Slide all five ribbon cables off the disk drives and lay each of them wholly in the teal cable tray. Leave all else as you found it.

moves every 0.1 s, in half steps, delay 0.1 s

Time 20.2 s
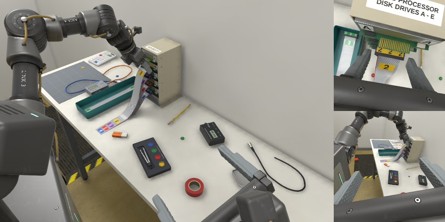C540 R508581308457520588581465547110e574611220 L475641488536587534569500427068e400574426

hold
hold
L498498499500500500460
L500500500500500500460
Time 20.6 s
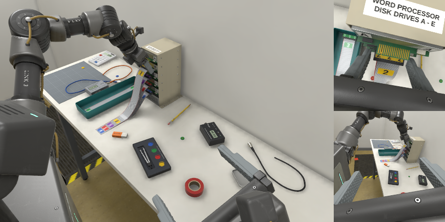C540 R508581308457520588581465547110e574611220 L476642489536587534569500427068e402575426

L500500500500500500460
L500500500500500500460
L500500500500500500490
L500500500500500500490
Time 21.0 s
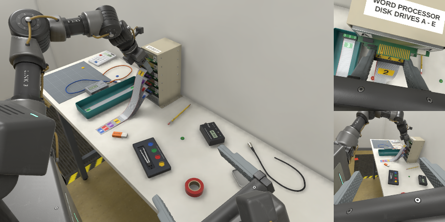C540 R508581308457520588581465548110e574611220 L476642489536587534569500427055e402575426

L498500499500500500490
L493500492499500502500
L486500485498500503500
L476500475496500505500
L468496466
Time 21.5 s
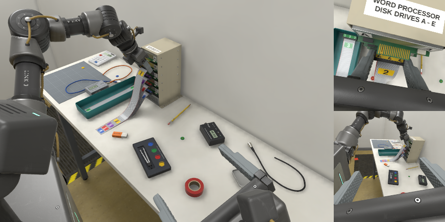C540 R509581308457520588581465548110e574611220 L476642489537586534569500427055e401574426

L463486463
L469468472501500498500
L466450472502500497500
L457432468502500497500
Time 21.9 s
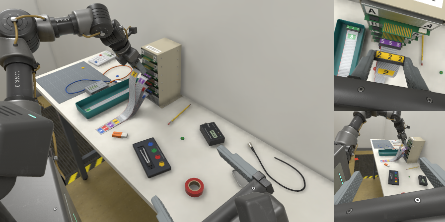C540 R508581307457520588581465548110e574611220 L470639483535587534569500427055e393574424

L446420462502500497500
L435418467504500498500
L427424481504500498500e442494465
L421430496502500497500e445498467
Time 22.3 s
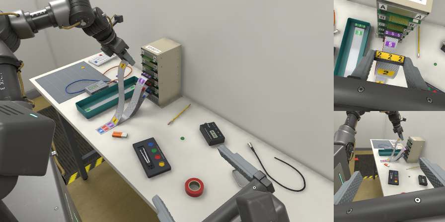C540 R508581308457520588581465548110e574611220 L458623476538585536569500427055e381571416

L415442517502500497500
L412448532
L415460542503500500500
L420472545503500500500
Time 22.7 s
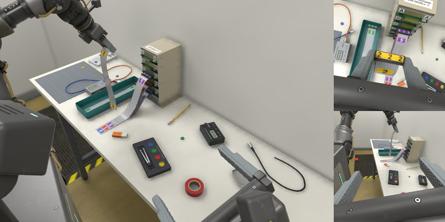C540 R508581308457520588581465548110e574611220 L441611478540583537568500427055e371570410

L431486543503500500500
L440494538501500498500
L454498528501500498500
L467498518503500500500
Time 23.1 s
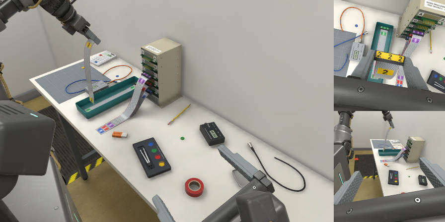C540 R508581308457520588581465548110e574611220 L427607487541583538568500427055e369570408

L483500510503500500500
hold
L500500500
hold
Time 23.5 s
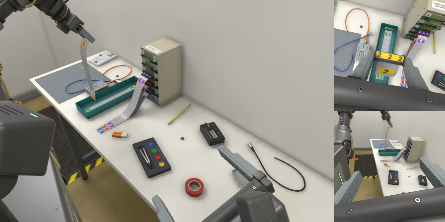C540 R508581308457520588581465548110e574611220 L422607489542582539568500427055e368571408

hold
hold
hold
hold
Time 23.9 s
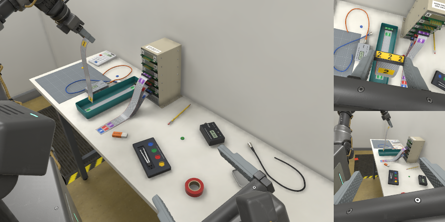C540 R508581308457520588581465548110e574611220 L422607489542582539568500427055e368571408

hold
hold
hold
hold
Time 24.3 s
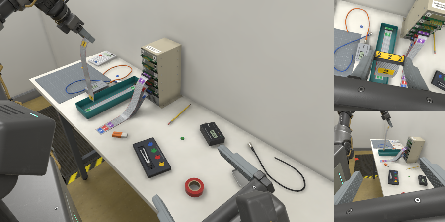C540 R508581308457520588581465548110e574611220 L422607489542582539568500427055e368571408

L487518488e478506489
L473538475499500502500e460518480
L473556475
L488568489497500500500
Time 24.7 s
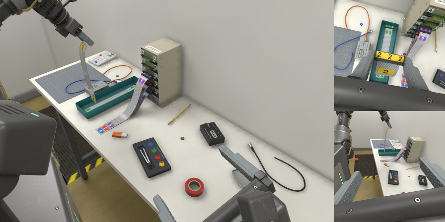C540 R508581308457520588581465548110e574611220 L420611487542582539568500427055e364572406

L525562523
L560548554498500503500
L576544569
L576548569
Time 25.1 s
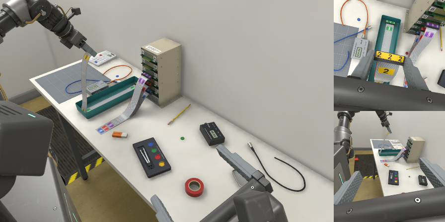C540 R508581308457520588581465547110e574611220 L423623491541583538568500427055e365578411

L567556564
L561566559
L557578554500500500500
L555586550
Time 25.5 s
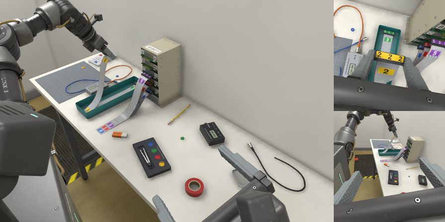C540 R508581308457520588581465547110e574611220 L438635504540584537568500427055e379581423

L551590545
L545590540500500500500
L540594537499500502500
L535596533498500503500
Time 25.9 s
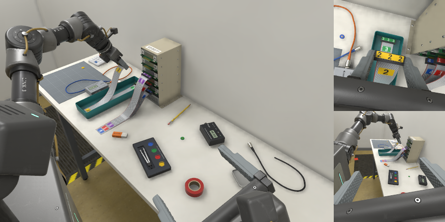C540 R508581308457520588581465547110e574611220 L448653514539584536568500427055e392589431

L531596528
L528590523499500502500
L521578518
L516566512
